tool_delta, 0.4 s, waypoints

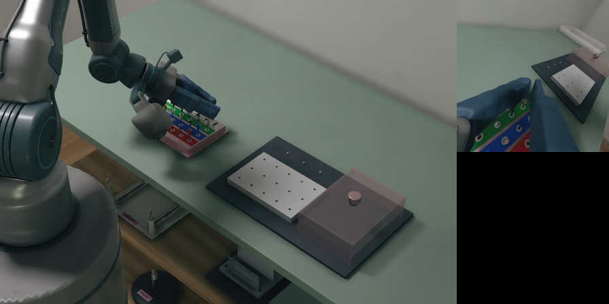R -26 1003 1333, 87 49 -4, -2 -6 -100, 6. Camera 1081, 1 64 77, 100 -1 0

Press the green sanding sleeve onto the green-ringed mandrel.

R492500504500500500494
